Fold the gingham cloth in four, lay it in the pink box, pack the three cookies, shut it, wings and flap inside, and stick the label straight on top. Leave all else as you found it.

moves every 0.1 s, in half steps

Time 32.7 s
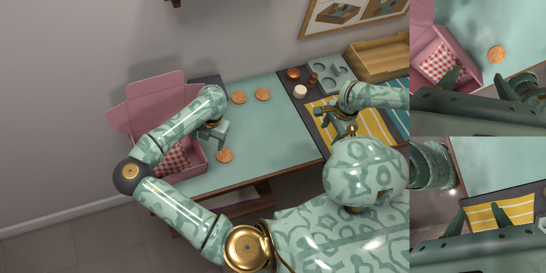C559 R615764413500600499468501595060e687715407 L515762402500600500591500459078e467714348

L575528513500534500500
L556550507500522500500
L543566502501510498500
L530562498501504498500
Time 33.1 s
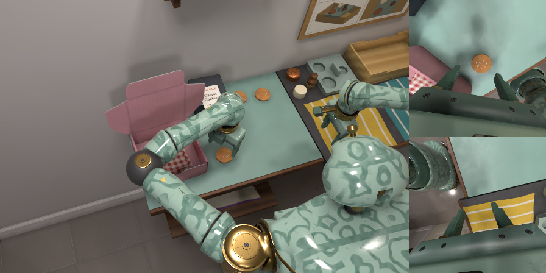C559 R615764413500600499468501595060e687715407 L529774404500600499582500443078e474719357

L519546497
L509524498
hold
hold
L501498498
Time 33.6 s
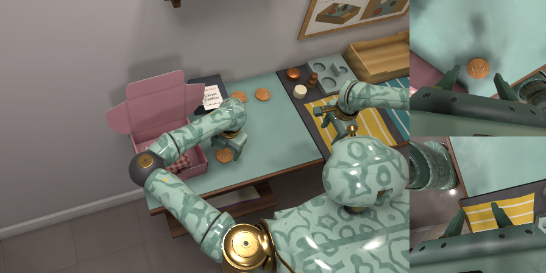C559 R615764413499600499468501595060e687715406 L531779404500600499582500443078e475723358

L501500498
L501512498
L500524500502500501500
L502528501
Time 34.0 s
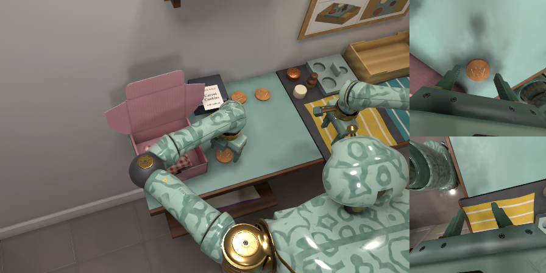C559 R615764413499600499468501595060e687715406 L531782404500600500582500443078e475725358

L502526499502500501477
L502516499
L501506498
hold
L498500499
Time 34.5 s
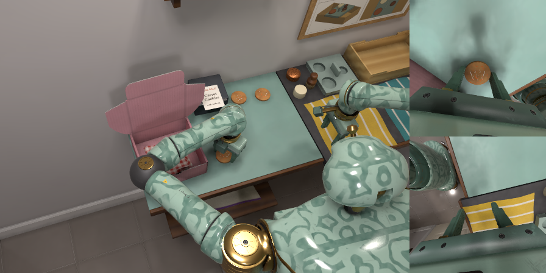C559 R615764413499600499468501595060e687715406 L531785404500600501582501443056e475727358

L496486499
L490466499
L484436500
L475416501
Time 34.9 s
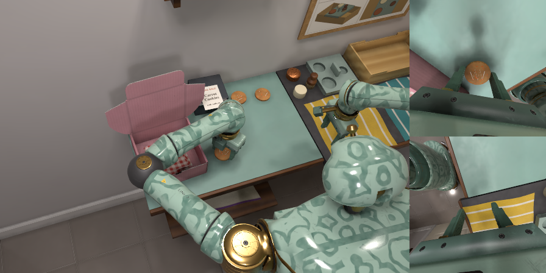C559 R615764413499600499468501595060e687715407 L529778404500600501582501443056e474723357

L461414498
L445428489
L422450481
L402468473
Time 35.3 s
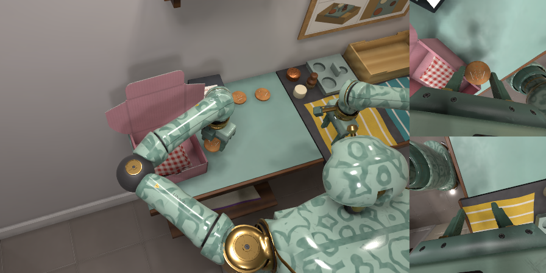C559 R615764413499600499468501595060e687715406 L518763402500600501582501443056e468714349

L387478467498502499500
L379484464
L383488464
L395496467
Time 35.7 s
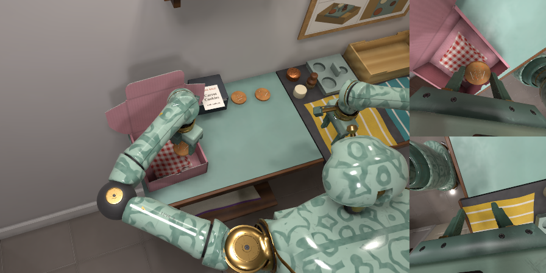C559 R615764413499600499468501595060e687715406 L494759395501600500581500442056e460715332

L420512476
L442532484
L467558491
L485578494
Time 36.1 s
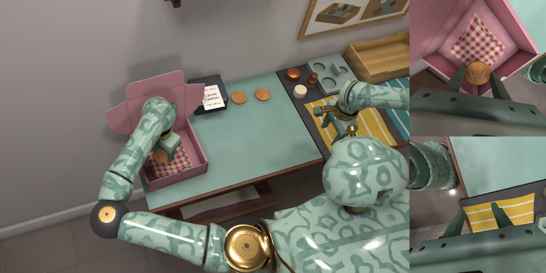C559 R615764413499600499468501595060e687715406 L480766392500600500581500442056e457719323

L497580497
L501568498
L502550499
L500536500502500501511
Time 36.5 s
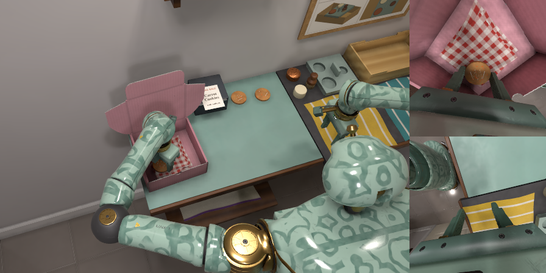C559 R615764413499600499468501595060e687715406 L480781391500600500581500442056e457724322

L500518500
hold
hold
hold
hold
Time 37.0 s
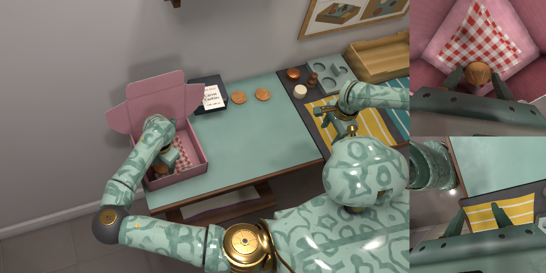C559 R615764413499600499468501595060e687715406 L480783391500600501581500442067e457725322

L501482498
L501462498
L500432500
L502412501
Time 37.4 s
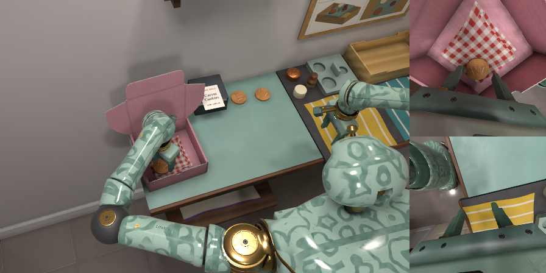C559 R615764413500600499468501595060e687715407 L480776391500600501581500442067e457722322

L506412502
L513426506498500499476
L527444514
L542458522500500500461
